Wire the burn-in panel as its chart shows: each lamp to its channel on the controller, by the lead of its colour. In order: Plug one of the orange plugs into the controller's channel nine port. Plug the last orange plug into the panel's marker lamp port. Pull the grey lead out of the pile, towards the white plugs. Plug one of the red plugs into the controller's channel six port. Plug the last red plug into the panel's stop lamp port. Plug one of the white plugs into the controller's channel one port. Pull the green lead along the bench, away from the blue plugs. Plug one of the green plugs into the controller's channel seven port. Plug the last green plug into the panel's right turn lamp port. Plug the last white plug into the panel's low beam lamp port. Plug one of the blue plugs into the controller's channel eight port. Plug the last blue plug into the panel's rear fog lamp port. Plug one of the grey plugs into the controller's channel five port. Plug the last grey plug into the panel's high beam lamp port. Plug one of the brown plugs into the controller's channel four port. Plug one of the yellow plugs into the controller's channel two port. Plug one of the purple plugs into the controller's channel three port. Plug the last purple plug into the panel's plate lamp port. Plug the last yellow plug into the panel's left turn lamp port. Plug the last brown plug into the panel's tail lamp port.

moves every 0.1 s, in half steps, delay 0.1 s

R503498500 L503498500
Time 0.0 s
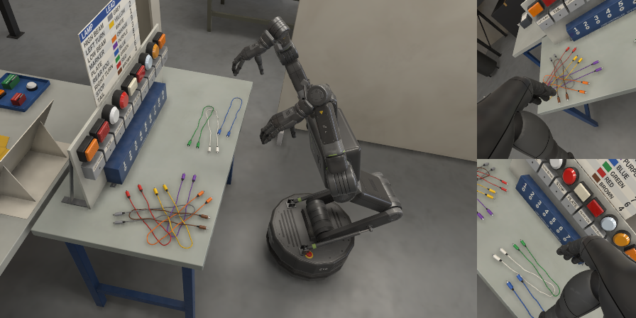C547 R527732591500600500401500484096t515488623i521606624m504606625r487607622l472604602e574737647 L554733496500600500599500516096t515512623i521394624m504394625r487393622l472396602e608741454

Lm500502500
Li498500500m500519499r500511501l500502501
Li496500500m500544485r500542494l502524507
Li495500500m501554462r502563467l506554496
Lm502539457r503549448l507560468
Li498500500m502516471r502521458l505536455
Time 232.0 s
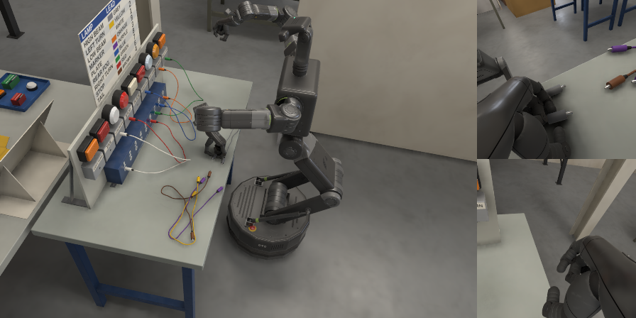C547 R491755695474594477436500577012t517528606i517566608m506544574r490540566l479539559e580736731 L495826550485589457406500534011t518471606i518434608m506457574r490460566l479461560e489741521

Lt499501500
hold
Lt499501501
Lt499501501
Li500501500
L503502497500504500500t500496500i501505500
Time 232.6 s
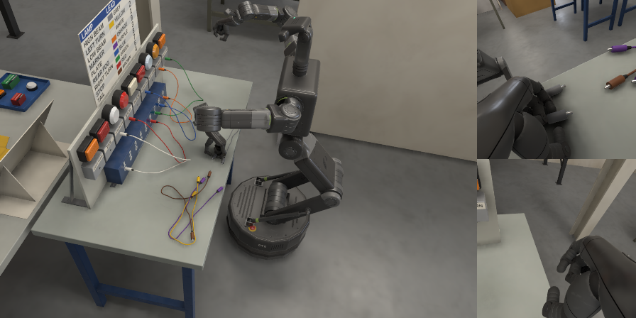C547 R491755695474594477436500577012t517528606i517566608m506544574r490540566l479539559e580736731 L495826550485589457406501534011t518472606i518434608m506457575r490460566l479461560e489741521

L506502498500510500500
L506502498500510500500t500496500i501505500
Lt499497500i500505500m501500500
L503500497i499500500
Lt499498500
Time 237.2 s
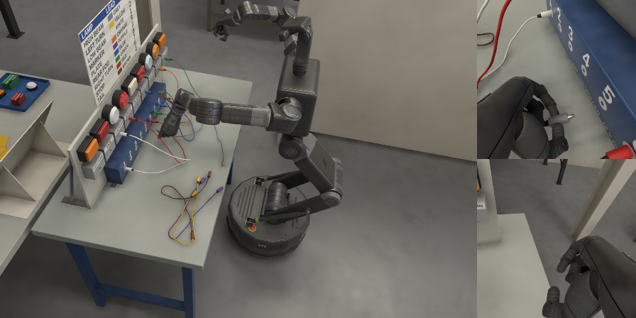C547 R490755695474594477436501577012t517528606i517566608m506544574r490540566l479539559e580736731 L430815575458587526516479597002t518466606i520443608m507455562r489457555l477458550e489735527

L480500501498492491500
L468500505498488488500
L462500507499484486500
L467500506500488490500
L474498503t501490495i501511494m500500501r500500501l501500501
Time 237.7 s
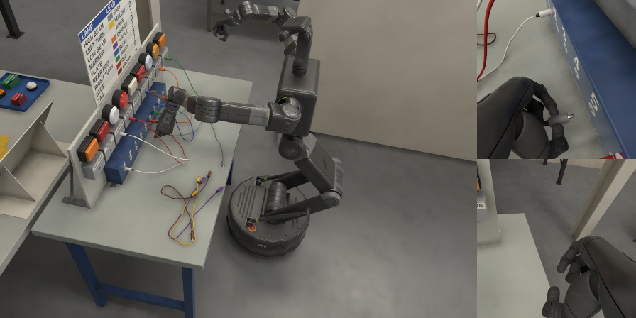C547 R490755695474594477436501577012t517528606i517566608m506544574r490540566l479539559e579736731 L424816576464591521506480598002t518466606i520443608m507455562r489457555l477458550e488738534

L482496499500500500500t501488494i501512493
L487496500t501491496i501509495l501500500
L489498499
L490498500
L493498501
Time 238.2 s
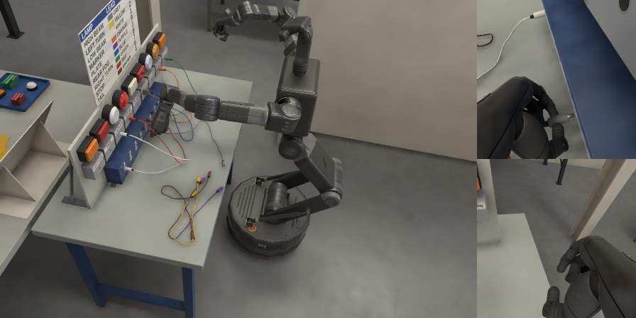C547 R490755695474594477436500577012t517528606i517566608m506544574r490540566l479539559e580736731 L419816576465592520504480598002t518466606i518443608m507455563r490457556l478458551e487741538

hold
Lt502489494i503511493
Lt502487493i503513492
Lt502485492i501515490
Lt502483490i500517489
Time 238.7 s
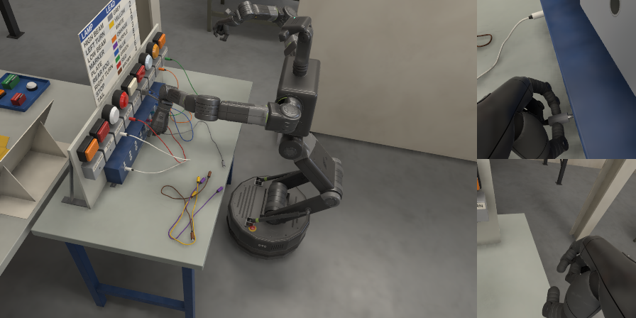C547 R490755695474594477436500577012t517528606i517566608m506544574r490540566l479539559e579736731 L418816576465592520504480598002t518465606i522443608m507455563r490457556l478458551e487741539

Lt503486493i503514492
Lt503484491i504516490
Lt503480488i504519487
L499496498500496500500t503478486i505521485
L497496500500494500500t503477485i505522484
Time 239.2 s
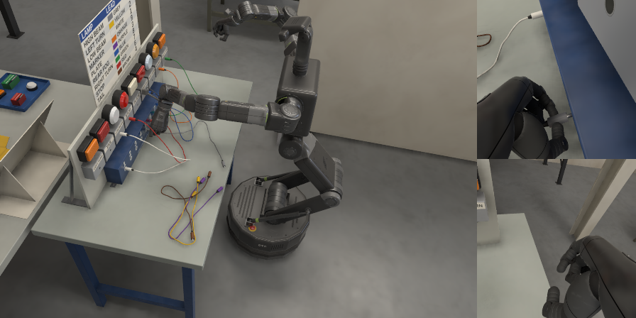C547 R490755695474594477436501577012t517528606i517566608m506544574r490540566l479539559e580736731 L418816577465591520504480598001t518465605i519443607m507455563r490457556l478458551e487741539

L494496499502492499500
L492496499500492497500t504477486
L487496500499494498500
L486496501500494500500
L484496500500494500500
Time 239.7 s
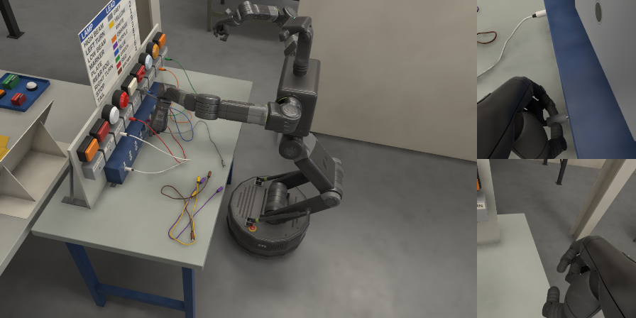C547 R491755695474594477436500577012t517528606i517566608m506544574r490540566l479539559e579736731 L417816577465592518498480598001t517464605i519443607m507455563r490457556l478458551e487743542

L484496500
L486496501500498500500
hold
hold
hold
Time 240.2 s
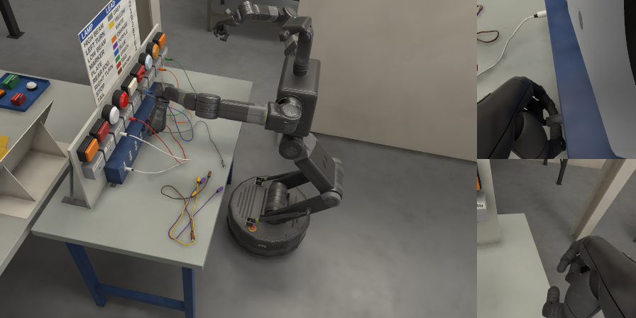C547 R491755695474594477436500577012t517528606i517566608m506544574r490540566l479539559e579736731 L416816577465592516495481598000t516464605i519443607m507455563r490457556l478458551e487744545

L494496499t505482489i504519488
L497496500t502493496i501508496
L499496498t500501500i500501500
Lt500501500i500499500
Lt500502500
L503496497t500502500i500499499
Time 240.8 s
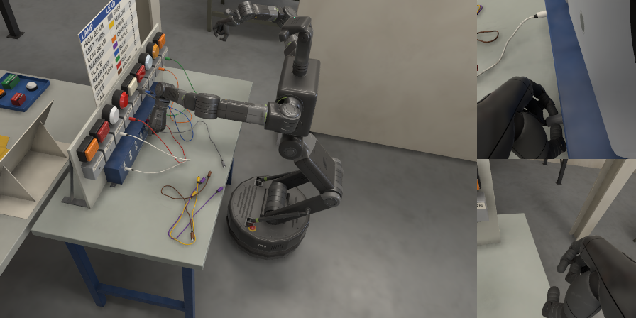C547 R490755695474594477436501577012t517528606i517566608m506544574r490540566l479539559e580736731 L416815577465592516495481598003t515465605i518440608m507455563r490457556l478458551e487743544

L516486497t500505501i499496499m500500501r500501501l500500501
L531474493t501506500i499494499m500501505r500502503l500501503
L555466489t501504501i499495500m500502507r501503504l501503504e509452457
L580466485t502501500i500498500m500502508r500501506l501501504
L597468481m499500506r500501505l501500502
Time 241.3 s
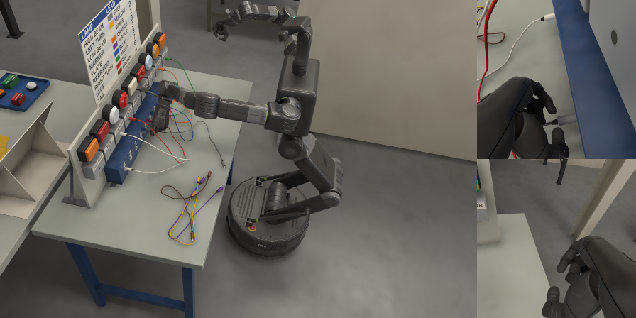C547 R490755695474594477436501577012t517528606i517566608m506544574r490540566l479539559e580736731 L421811577465592517495480598012t516472606i517434607m507456568r490459559l478460553e487738539

L607472481t501500500r500501503l500500502
L612474480r500500502l500500502
L609478479499494498500m500500501r500500502
L599484480494474499500l500500502
L586488482490454500500r500500502
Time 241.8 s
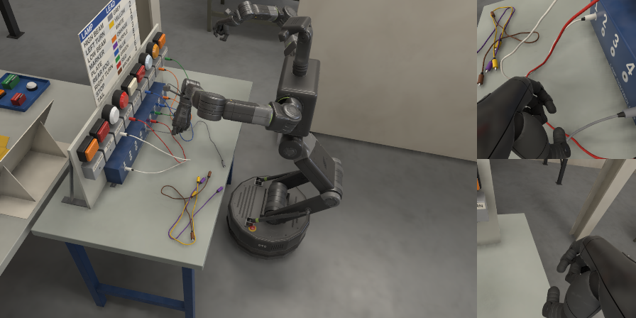C547 R490755695474594477436501577012t517528606i517566608m506544574r490540566l479539559e580736731 L448805572464592516494480598012t517472606i518434608m506456573r490460564l478460557e492727524

L577492484486442501500e495492532
L572494484486438501500l501500501
L567496482487436500500
L563500480489436499500
L559502478490436498500
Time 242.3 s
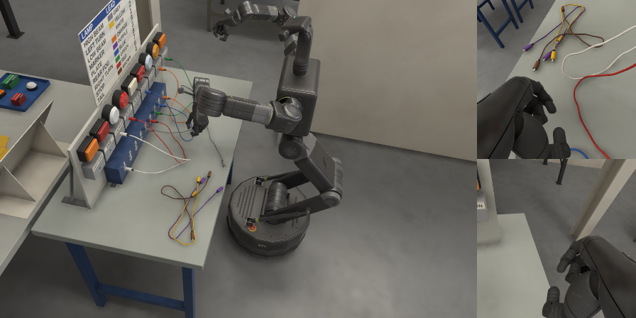C547 R490755696474594477436501577012t517528606i517566608m506544574r490540566l479539559e580736731 L467803567461591489450489586012t517472606i518434608m506456574r490460566l479461559e491726528

L558502477490436498500
L557504475490436498500
L556506473492438496500e502506480
L554510475495438497500
L554514472496436498500
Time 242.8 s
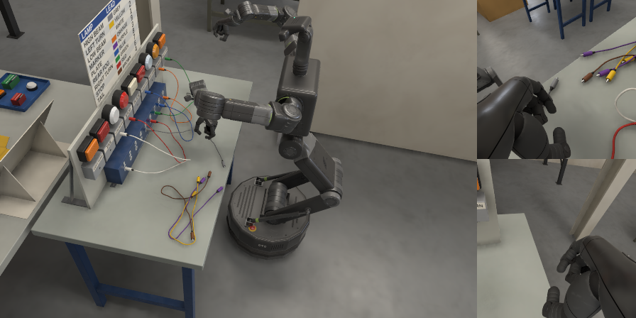C547 R490755695474594477436501577012t517528606i517566608m506544574r490540566l479539559e580736731 L482804560476590463412496547012t517472606i518434608m506456574r490460566l479461559e491729526

L556520471497438497500
L556524471499438496500
L556532471499438496500
L552538472500442497500
L545538477502458499500
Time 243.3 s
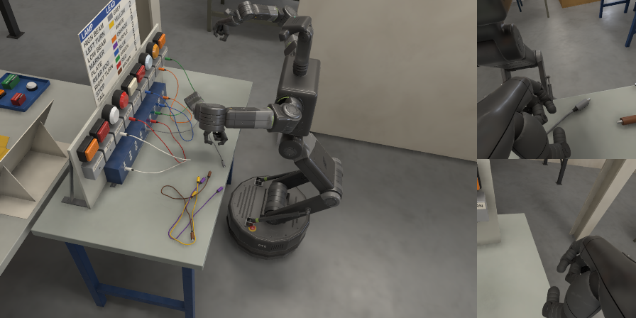C547 R490755695474594477436501577012t517528606i517566608m506544574r490540566l479539559e580735731 L497809553502589454400499493012t517472606i518434608m506456574r490460566l479461559e494733513

L535532482502476499500
L518518491502490499500
Le502510493
L502498499
hold
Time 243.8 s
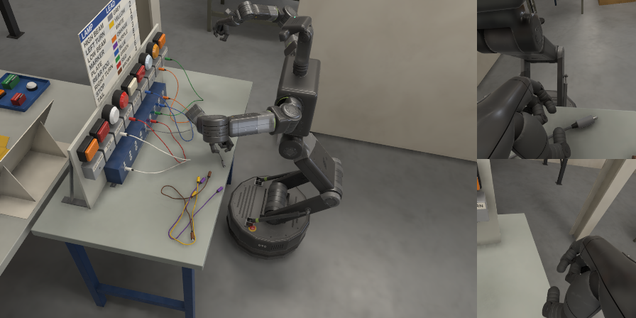C547 R491755695474594477436500577012t517528606i517566608m506544574r490540566l479539559e580736731 L504816549513589456404500472012t517472606i518434608m506456574r490460566l479461559e496737504

hold
L503508482
L510516464e517518466
L512530452e520538458
L512538452498502501500
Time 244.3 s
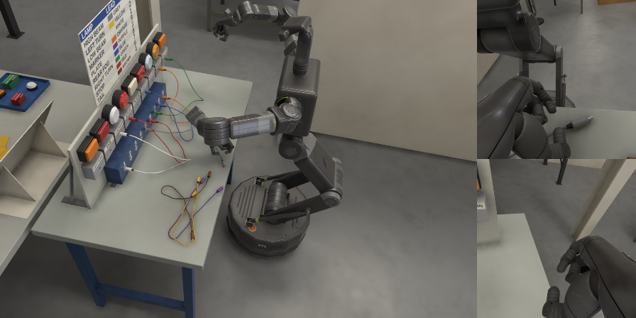C547 R490755695474594477436501577012t517528606i517566608m506544574r490540566l479539559e580736731 L505818546513589456404500472012t517472606i518434608m506456574r490460566l479461559e498739501

L508540465
L503530485
L502518496
hold
hold
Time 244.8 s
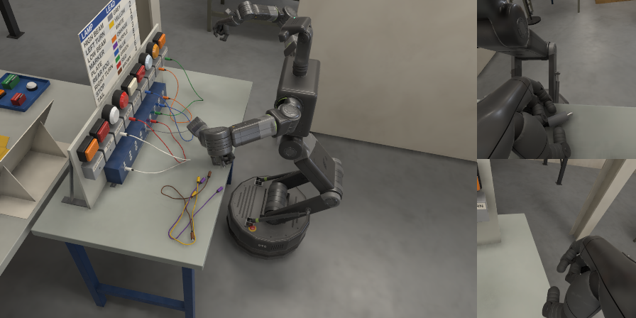C547 R490755695474594477436500577012t517528606i517566608m506544574r490540566l479539559e579736731 L507826539512589456404500473012t518472606i518434607m506456574r490460566l479461559e500745497

hold
Lt500498501i500502501
Lt499495501i500504501
hold
Li500505500
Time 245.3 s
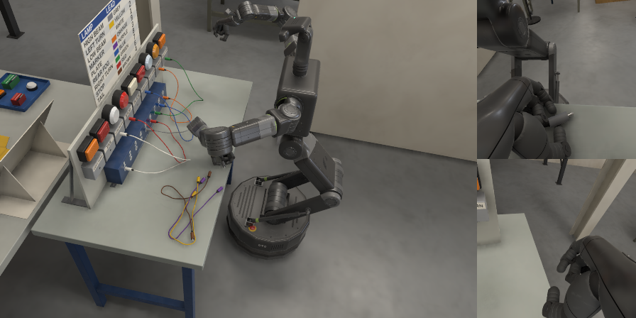C547 R491755695474594477436500577012t517528606i517566608m506544574r490540566l479539559e579736731 L507826539512589456404500473010t518470607i518435608m506456574r490460566l479461559e500745497

Li500505500
Lt500498500i501505500
Li501505500
Lt500498498i501503498r500500499
L502502499t500490494i501509494m500500498r500500497l500500498
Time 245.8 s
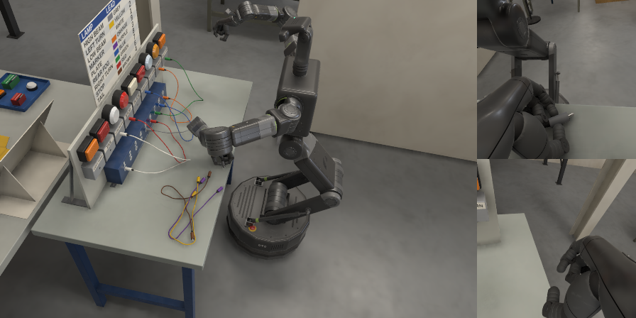C547 R491755695474594477436500577012t517528606i517566608m506544574r490540566l479539559e579736731 L507826539512589456404500473003t518467607i519441608m506456574r490460566l479461559e500745496

Lt501483490i503515490m500500497
Li503515491m500500497r500500497l501500497
Lt501487494i502512494m500500497r500500497
Lt501491497i502509497m500500497r500500497l501499498
Li500509496m500500497r500500497l500500498
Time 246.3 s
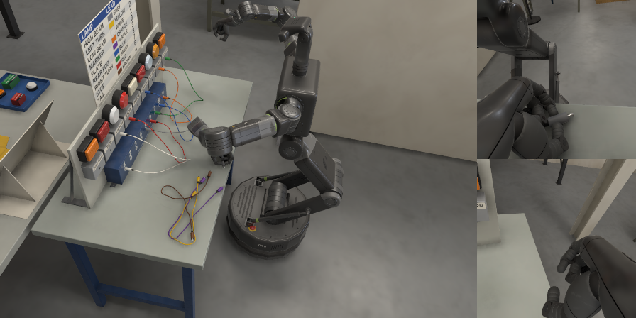C547 R491755695474594477436500577012t517528606i517566608m506544574r490540566l479539559e579736731 L507826539512589456404500473001t518465605i520443607m506456570r490460562l479460556e500745497

Lt502489495i499511494m500500497r500500497l500500498
Lt502487493i501513492m500500497l500500498
Lt502485492i501515491m500500497r500499497l500499498
L500494497t502482490i502517489m500500497l500499498
L500482500t503481489i504517489m500499498
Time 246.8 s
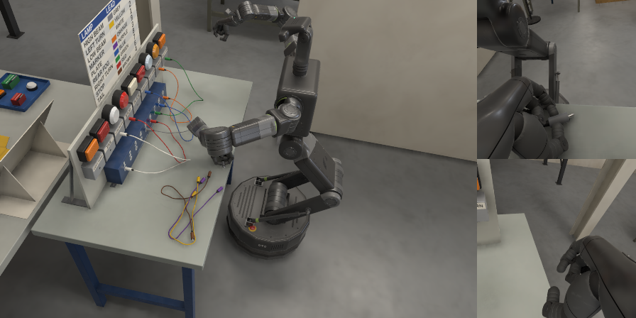C547 R491755695474594477436500577012t517528606i517566608m506544574r490540566l479539559e579736731 L507826539512589456404500473001t518465606i519443607m506456565r490460558l479460553e500745497

L500460500501504502500t503483490i503516490m500499498r500499499l500499499
L498438501500510503500t502487493i502512493l500499499
L493418508499520506500t501492496i501508496m500499498r499499499l500499499
L483404521498532510500t501491496i499509495m500499499r499499499
L470402537497542512500t503489494i498511494r499498499
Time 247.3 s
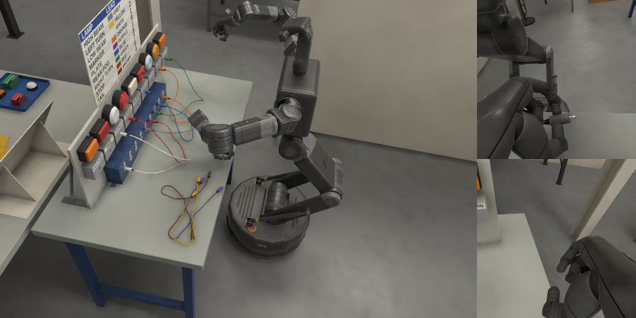C547 R490755695474594477436500577012t517528606i517566608m506544574r490540566l479539559e579736731 L506814540507589455402498480002t517465606i523443607m506455562r490459556l478458551e501739496

L456412551498546514500t503486493i502513493m500500501e476438566
L445428562500548513500t503484491i501515491r500499500
L435440570501550514500t503485492i499514491
L432454572503552516500t502489494i501510494e482448589
L432456572505554516500t501492496i501507496e492442586
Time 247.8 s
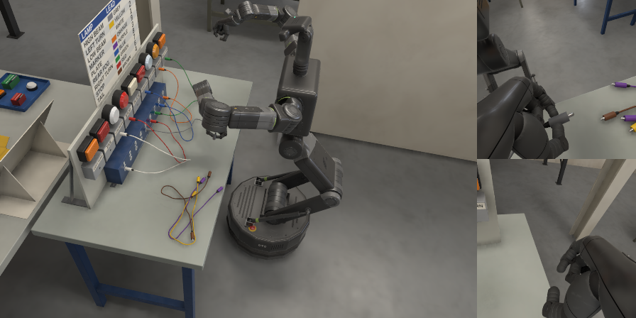C547 R491755695474594477436500577012t517528606i517566608m506544574r490540566l479539559e580736731 L493794553478588458403486520002t519465606i518443607m506454562r490457556l478458550e496726512

L431456573507554518500e504436582
L432458572508554517500t501490495i502510495e507450566
L429458572510556515500t502488493i503512493
L431458571513556513500t502486492i503513492
L430458569513556513500t502484491i503515491
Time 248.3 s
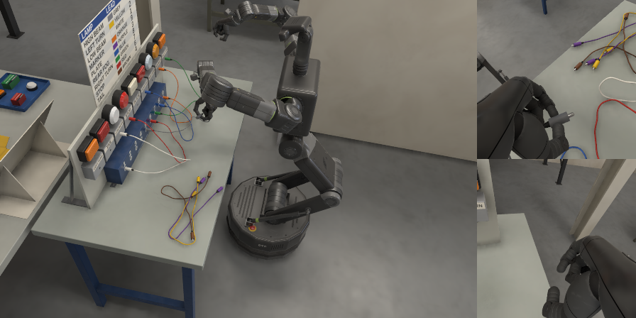C547 R491755696474594477436500577012t517528606i517566608m506544574r490540566l479539559e580736731 L474783574451585481426471561002t519466606i518443607m506454562r490457556l478458550e496713531

L430458569514556512500t502482490i504516489
L429458572515556509500t502481489i504517488
L429458572515554509500t502480489i504519488
L428462573516552507500
L428468573518552506500
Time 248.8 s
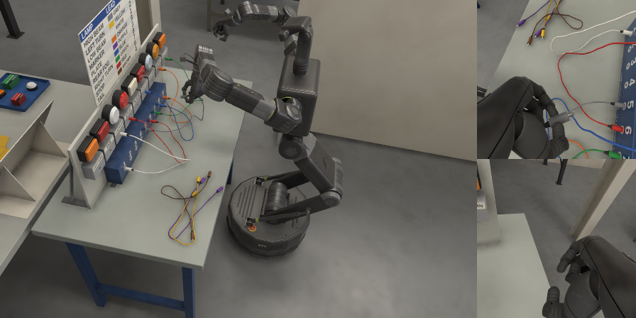C547 R490755695474594477436500577012t517528606i517566608m506544574r490540566l479539559e579736731 L456772594444581517465458584002t519465606i519443607m506454562r490457556l478458550e496712537

L428482576517550505500
L429500578515548503500
L435524575514544502500
L447542565514538502500
L463548550511526501500
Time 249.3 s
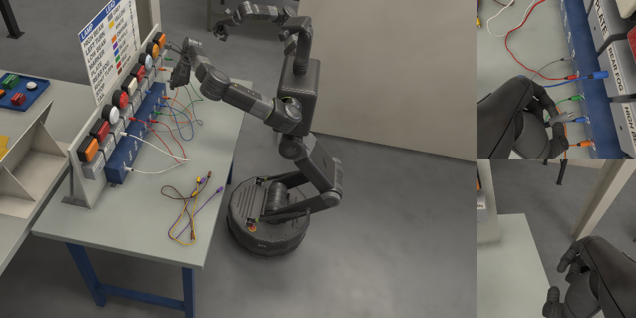C547 R490755695474594477436500577012t517528606i517566608m506544574r490540566l479539559e579736731 L438770616457576549503447585001t519465606i519443608m506454562r490457556l478458550e493718545

L478542533507514499500
L490528516
Lt502482489i504517488
L500502497t502486493i503514492m500500499r500499499
Lt501491496i502510495
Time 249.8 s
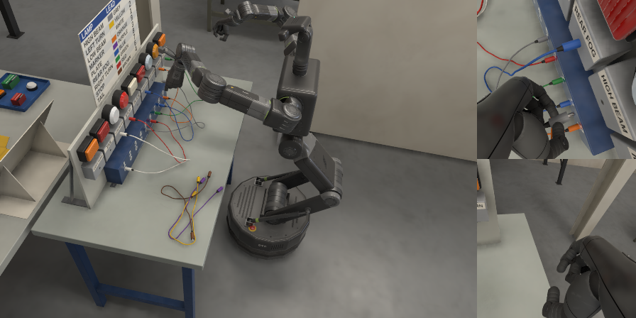C547 R490755695474594477436501577012t517528606i517566608m506544574r490540566l479539559e579736731 L432779625464573558514443581001t519465606i518443608m506454562r490457556l478458550e491726550

Li502509495
hold
Lm500500501
hold
L490498500500500497500
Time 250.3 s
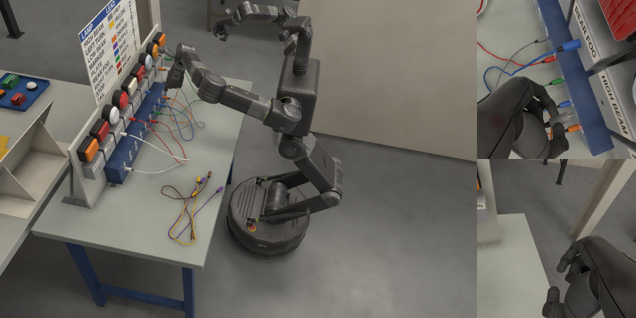C547 R490755695474594477436501577012t517528606i517566608m506544574r490540566l479539559e579736731 L432779625464573558514443581002t519466606i519443608m506454562r490456555l478458550e490726550

L471498503498500491500
L457500504497502490500
L458502505499502493500
L466500502500500497500t501488494i502512493r500501501
L480498501t501489495i501511494
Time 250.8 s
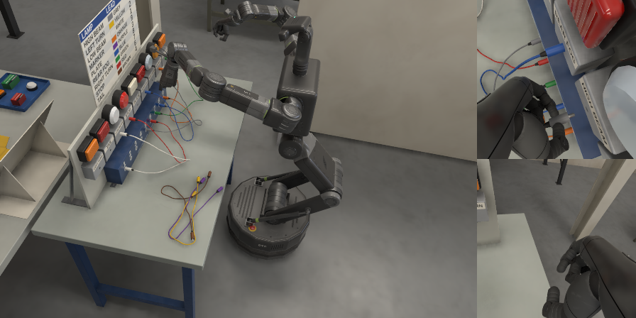C547 R490755695474594477436501577012t517528606i517566608m506544574r490540566l479539559e579736731 L425779626469576557511443581002t519466606i519443608m506454562r490456555l478458550e491729558

L487496500t501491495i501510494
L490496500
L492496499
hold
Lt502488495i502511494
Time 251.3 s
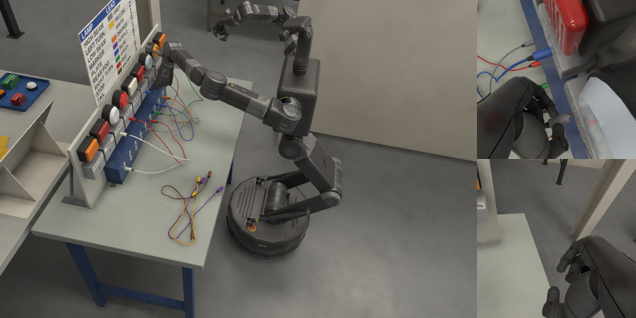C547 R491755695474594477436500577012t517528606i517566608m506544574r490540566l479539559e579735731 L421779627469576557510443581002t518466606i518443608m506454562r490457556l478458550e491731562

Lt502489495i502510494
Lt502487494i502512493
Lt503485493i503514492
L500498497t502483491i501516489
Lt503482490i499519486
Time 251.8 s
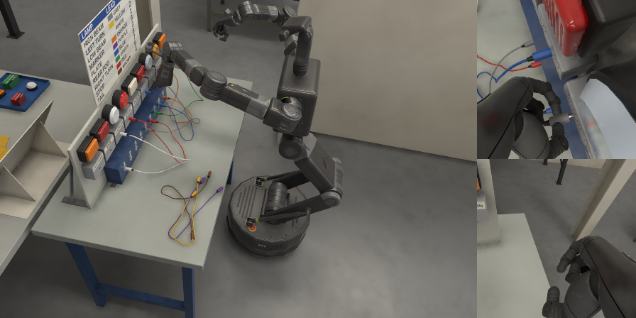C547 R490755695474594477436501577012t517528606i517566608m506544574r490540566l479539559e579736731 L421780627469576557510443581002t518465606i524443609m506454562r490457556l478458550e491732562

Lt504480488i503519486
Lt504484492i503515490r500499499
Lt503489494i502511493m500500499
Lt503490495i502510494
L499498496i502511494
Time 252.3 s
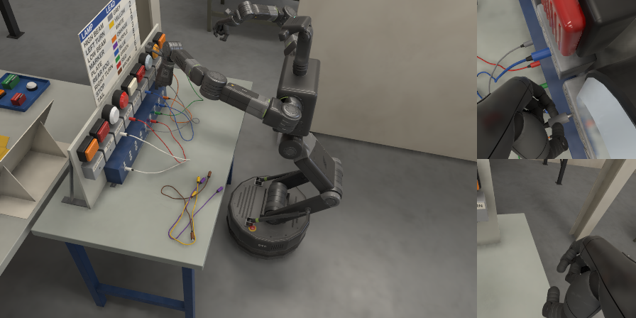C547 R490755695474594477436501577012t517528606i517566608m506544574r490540566l479539559e579736731 L421779627469576557511443581002t518465606i518443608m506454562r490456555l478458550e491731562

L496496495t502488495m500500501
L492496496t503487494i503512493
L489496499t503484492i503514491
L486496498500498500500t504482490i504516489e503514523
L484498500t504480489i504518488e502520524
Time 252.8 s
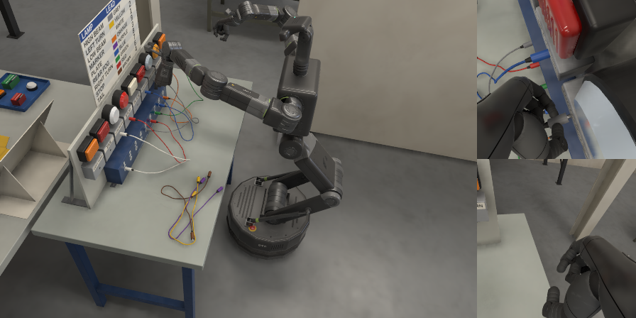C547 R491755695474594477436500577012t517528606i517566608m506544574r490540566l479539559e579735731 L420779627469576557511443581002t517465606i518443608m506454563r490456555l478458550e491732564

L483500498500498500500t505478487i505520485e501516527
L483498498500498500500t506476485i506522483e504508527
L485498497e505502522
L490500498
hold
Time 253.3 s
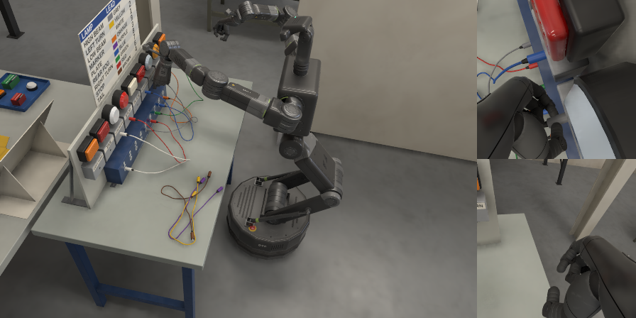C547 R491755695473594477436500577012t517528606i517566608m506544574r490540566l479539559e579735731 L418779627469576557509443582001t517465606i518443608m506454563r490456555l478458550e492734567

hold
L493500498t505482490i504518488
L495500497t501494497i501507497
Lt500501500i500500501
L497500497t500501500i500499500e497510503
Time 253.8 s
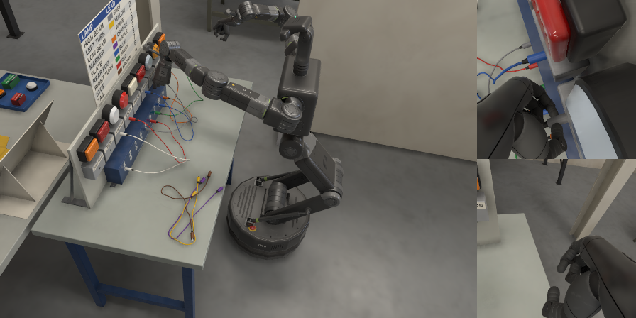C547 R491755695474594477436500577012t517528606i517566608m506544574r490540566l479539559e579735731 L418778627468576557509443582002t516466606i518443608m506454563r490456555l478458550e492734567

L499498498t501502500i500499499
L503498497t501503500i500498499
L513486494t500506500i499493499m500501502r500501501l500501501
L531474493t500507501i499492500m500502506r500503503l501503503
L555468489500506500500t501503500i500496500m500502507r500501505l500502504
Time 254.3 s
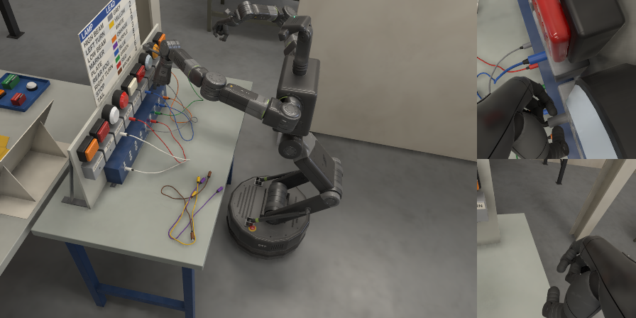C547 R490755696474594477436501577012t517528606i517566608m506544574r490540566l479539559e579735731 L419777627468576557509443582010t516471606i518436607m506455564r490457556l478459551e491734565

L577472484497514500500t501500500i500499500m500501507r500503505l501501506
L591478479493532501500m500500505r500501506
L595486478488548502500m500500504l501500504
L592492475485558504500r500499503l500500502
L584498471487562506500r500500502
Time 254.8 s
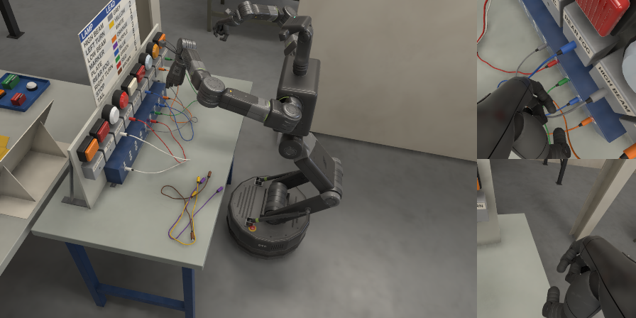C547 R490755695474594477436501577012t517528606i517566608m506544574r490540566l479539559e580735731 L440772623482579558531448580012t517472606i518434607m506457574r490460564l479460558e490728546

L576504464486562508500l500501501
L569508455486560508500
L561512448486560511500
L556514445489560512500
L551516442491560515500
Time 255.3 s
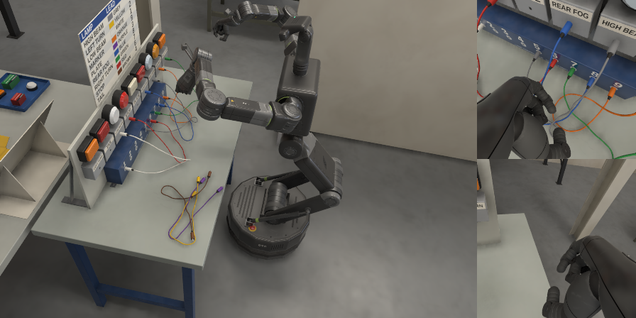C547 R490755695474594477436501577012t517528606i517566608m506544574r490540566l479539559e580735731 L458775612504585552573462557012t517472606i518434607m506457574r490460566l479461560e491727526

L546518440491558515500
L542522438491558518500
L541522436492558519500
L541522433495558519500
L540522432498556520500
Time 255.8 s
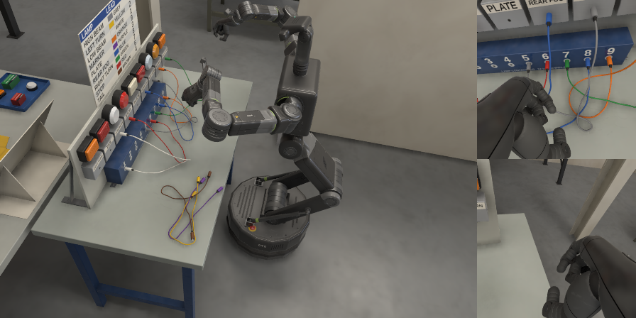C547 R490755695474594477436501577012t517528606i517566608m506544574r490540566l479539559e580735731 L470780596514590540597478514012t517472606i518434607m506457574r490460566l479461560e498732504

L542524431498556520500e567530405
L543526429501556520500
L545524428501556520500
L543524429501550517500
L536520443502534512500
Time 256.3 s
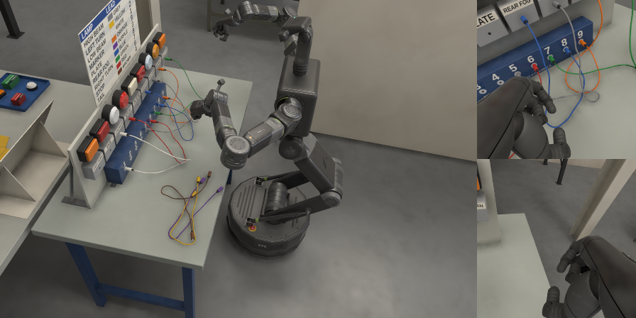C547 R491755695474594477436500577012t517528606i517566608m506544574r490540566l479539559e580736731 L481787578516593532594496466012t517472606i518434607m506457574r490460566l479461560e516741480

L526516459502518506500
L514508479
L504502492500502500500
hold
hold
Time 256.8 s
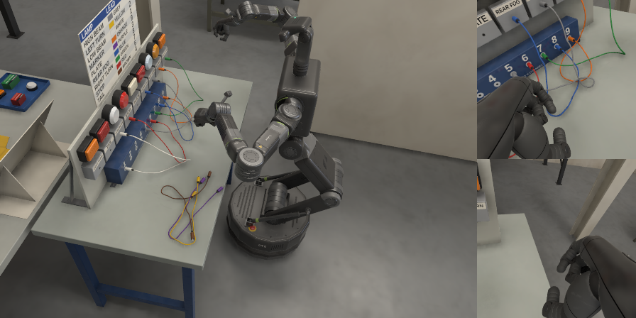C547 R491755695474594477436500577012t517528606i517566608m506544574r490540566l479539559e580736731 L485790570515594531589500455012t517472606i518434607m506457574r490460566l479461560e528746470

hold
hold
hold
L498500501
hold
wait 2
